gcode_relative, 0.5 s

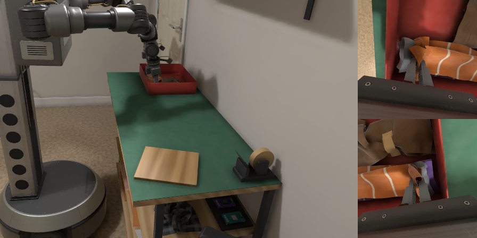R 560 106 40, 18 11 -98, 7 -99 -10, 9. L 551 347 40, 6 -10 -99, 4 -99 10, 9. Base. Camera 327 -1428 608, 21 87 -44, 98 -20 8

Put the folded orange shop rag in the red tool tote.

T1 G91 G1 X0.4 Y-1.9 Z-0.8 A0.0 B0.0 C0.0 S26.2
T2 G91 G1 X0.5 Y1.5 Z-1.2 A0.0 B0.0 C0.0 S24.1
